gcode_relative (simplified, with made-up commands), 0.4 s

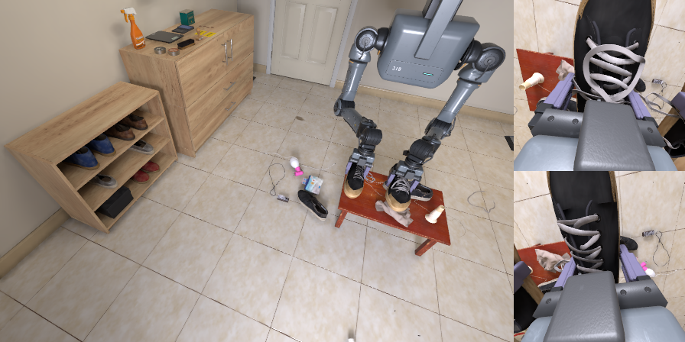R 463 -103 563, 14 0 -99, 0 -100 0, 70. L 463 98 562, 14 0 -99, 0 -100 0, 87. Base. Camera 1402 -262 1405, -65 -25 -72, -38 92 3

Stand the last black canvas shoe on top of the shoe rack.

T1 G91 G1 X0.8 Y-0.4 Z34.7 A0.0 B0.0 C0.0 S61.0
T2 G91 G1 X0.7 Y-0.3 Z34.3 A0.0 B0.0 C0.0 S47.5
